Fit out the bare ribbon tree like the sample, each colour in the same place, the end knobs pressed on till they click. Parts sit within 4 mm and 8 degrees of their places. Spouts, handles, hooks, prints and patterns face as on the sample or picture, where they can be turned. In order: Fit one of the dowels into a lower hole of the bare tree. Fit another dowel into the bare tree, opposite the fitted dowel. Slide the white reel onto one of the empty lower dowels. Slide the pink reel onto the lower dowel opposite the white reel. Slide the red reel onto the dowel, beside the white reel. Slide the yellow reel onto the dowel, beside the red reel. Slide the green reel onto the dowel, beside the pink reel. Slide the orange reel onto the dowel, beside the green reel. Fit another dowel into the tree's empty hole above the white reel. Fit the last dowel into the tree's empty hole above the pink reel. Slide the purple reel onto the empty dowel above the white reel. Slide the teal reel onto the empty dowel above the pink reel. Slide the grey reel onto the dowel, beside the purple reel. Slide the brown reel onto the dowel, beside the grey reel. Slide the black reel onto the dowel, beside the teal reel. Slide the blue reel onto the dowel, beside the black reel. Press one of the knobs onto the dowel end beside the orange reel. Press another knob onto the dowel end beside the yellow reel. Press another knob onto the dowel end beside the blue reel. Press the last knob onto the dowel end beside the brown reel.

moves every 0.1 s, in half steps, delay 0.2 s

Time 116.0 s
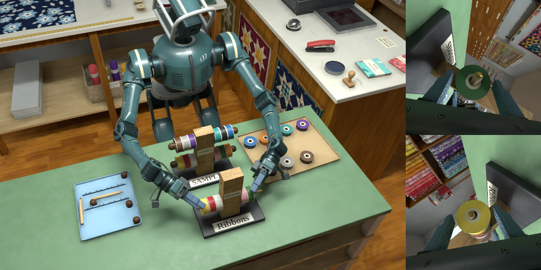C547 R499779425581539457483587547069e421776513 L541781439447524419509406467069e570776558

R490494506 L510498513
R473490513 L520492530499502498500
R459484517 L532490546497502495500
R444482514 L542488564494506485500
R431482508 L547490577489512474500
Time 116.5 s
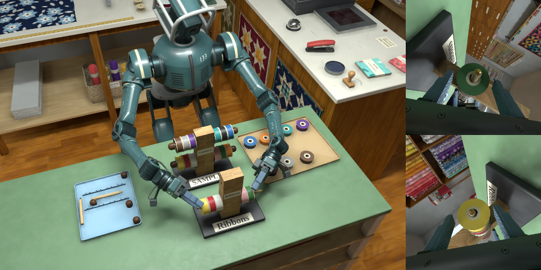C547 R496778426581539457483587547069e417777513 L543780442447524419508406467069e574777561

R424488496e464502509 L549496587482520462500
R427496487 L548502590478526450500
R443500482 L545508589475532445500
R462500487 L538510589475536445500
R484500493 L532512588476538447500
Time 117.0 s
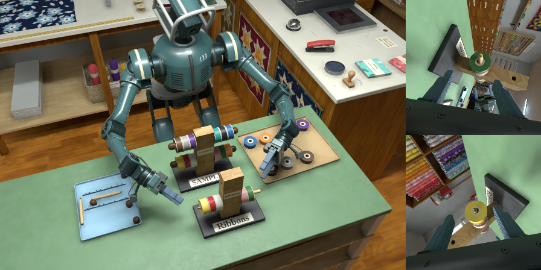C547 R478774427581539457483587547069e407778516 L555778463444530423478405480069e591780578

R496500498 L529512585477540449500
R500500500 L525514583478544450500
L522516582478546450500
L518518579479546452500
L516520579480546454500
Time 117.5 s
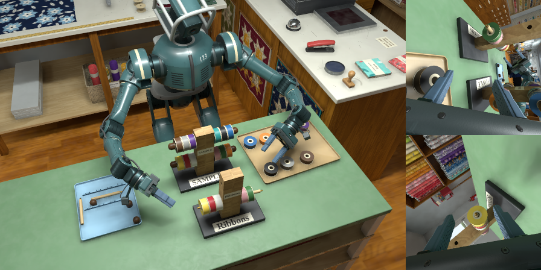C547 R473774425581539457483587547069e405777516 L565782488436545438432429519069e602778595

L513520578481548455500
L512520576481550455500
L510520577481550455500
L509520578480550458500
L506520573481548463500
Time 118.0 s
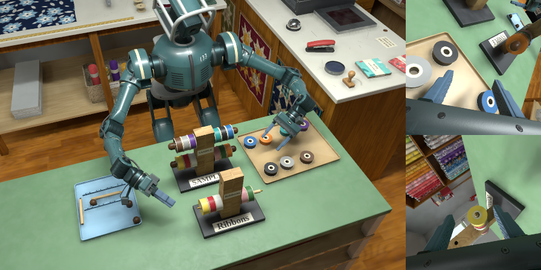C547 R473774425581539457483587547069e405777516 L569787509436563457428468561069e606775606

L506518566483544466500
L505512548486532476500
L502508531491522484500
L502504515
hold
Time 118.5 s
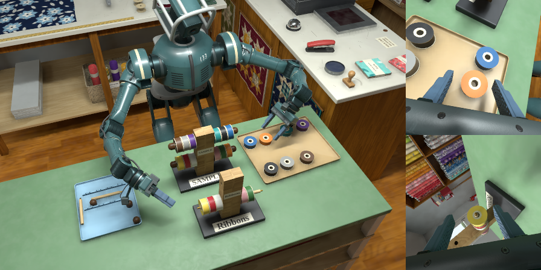C547 R473774425581539457483587547069e405777516 L570791525442575469449497586069e609772614

L500500500500500500500
hold
L499502498
L496506498
L493512495
L490520494
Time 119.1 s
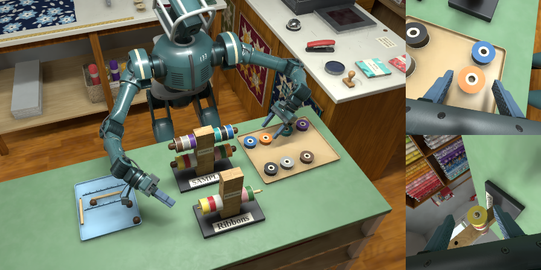C547 R473774425581539457483587547069e405777516 L570792527443577470453500588069e609772615

L489528493
L492532493
L495530496499498498500
L499522498
L500512500500500500480
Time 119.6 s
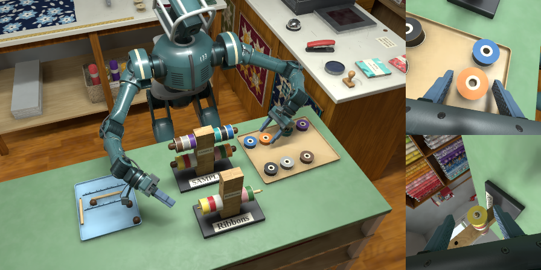C547 R473774425581539457483587547069e405777516 L568798526443576470453500588069e608774615

L500506500
hold
hold
hold
L501494502
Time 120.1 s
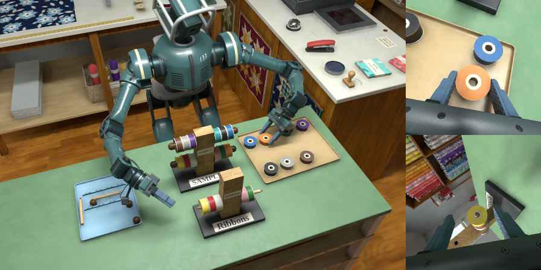C547 R473774425581539457483587547069e405777516 L567801526443577470453500588056e608775615

L501488502
L500472500500498500500
L500460496502494503500
L502450487506482510500
L503452477510470517500
L503456466515456526500
